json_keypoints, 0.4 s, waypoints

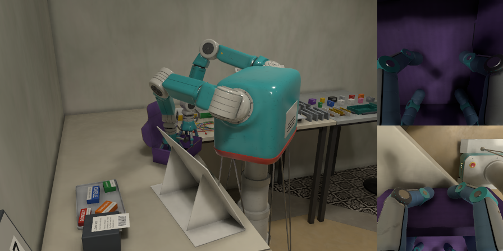R 418 -162 853, 0 0 -100, -70 71 0, 50, tips 0 -20 124, 22 0 123, 0 43 123, -45 0 123. L 433 -7 835, 1 -1 -100, -68 73 -1, 66, tips 0 40 123, 38 0 123, 0 -40 123, -39 0 123. Base. Camera -364 1275 1538, 45 -83 -34, -88 -47 -1
{"right": {"points": [418.2, -162.7, 973.4, 442.4, -187.2, 853.2, 393.5, -137.5, 853.5], "thumb": [0.0, -20.0, 123.8], "index": [22.1, 0.0, 122.9], "middle": [0.0, 43.2, 123.3], "ring": [-45.0, 0.0, 123.2]}, "left": {"points": [431.9, -6.6, 954.9, 403.4, 24.3, 834.6, 461.8, -38.9, 835.3], "thumb": [0.0, 39.7, 123.0], "index": [37.6, 0.0, 122.8], "middle": [0.0, -39.8, 123.0], "ring": [-38.7, 0.0, 122.8]}, "base": [0.0, 0.0, 0.000]}

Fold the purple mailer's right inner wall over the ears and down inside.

{"right": {"points": [420.1, -161.8, 977.4, 436.2, -178.2, 857.2, 403.2, -144.6, 857.5], "thumb": [0.0, -6.8, 117.2], "index": [4.5, 0.0, 114.4], "middle": [0.0, 23.7, 118.7], "ring": [-25.1, 0.0, 119.2]}, "left": {"points": [429.0, -4.7, 943.4, 399.6, 26.1, 823.2, 457.8, -37.5, 823.6], "thumb": [0.0, 40.2, 122.9], "index": [47.2, 0.0, 124.8], "middle": [0.0, -39.7, 123.2], "ring": [-35.2, 0.0, 123.8]}, "base": [-0.1, 0.0, 0.000]}
